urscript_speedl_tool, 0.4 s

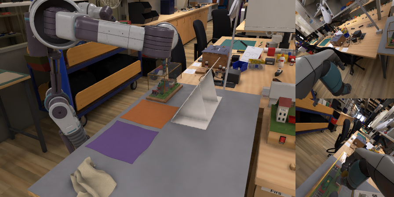R 101 456 1439, 1 100 2, 36 -3 93, 15, tips 21 38 153, 35 73 155, 9 74 154. L -206 378 1848, 0 100 0, -90 0 -44, 35, tips 21 -20 153, 21 -96 155, 9 -54 93. Base. Camera 1506, -1 44 90, 100 3 0

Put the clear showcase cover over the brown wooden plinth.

speedl(in_tool([0.001, -0.002, 0.037, 0.00, 0.00, 0.00]), a=5) # right
rq_move(254) # right
set_thumb([0.004, 0.000, 0.000]) # right
set_index([0.000, 0.000, 0.000]) # right
set_middle([0.000, 0.000, 0.000]) # right
speedl(in_tool([0.000, 0.000, 0.000, 0.00, 0.00, 0.00]), a=5) # left
rq_move(180) # left
set_thumb([0.000, 0.000, 0.000]) # left
set_index([0.000, 0.000, 0.000]) # left
set_middle([0.000, 0.000, 0.000]) # left
set_base([0.000, 0.000, 0.000])
